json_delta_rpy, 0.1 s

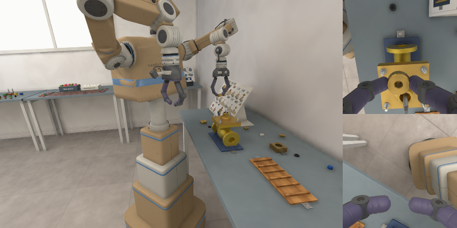R 326 -247 316, 0 0 -100, -97 23 0, 18, tips 0 -18 131, 0 17 131. L 314 200 265, 0 0 -100, 72 69 0, 19, tips 0 17 146, 0 -19 146. Base. Camera 716 -728 504, -60 72 -34, 78 63 -5

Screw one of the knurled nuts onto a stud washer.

{"right": {"position": {"x": -0.6, "y": 0.0, "z": 0.2}}, "left": {"position": {"x": -0.6, "y": 0.0, "z": 0.1}, "grip": 0.04}, "base": {"forward": -0.4, "left": 6.6, "turn_left": -3.4}}
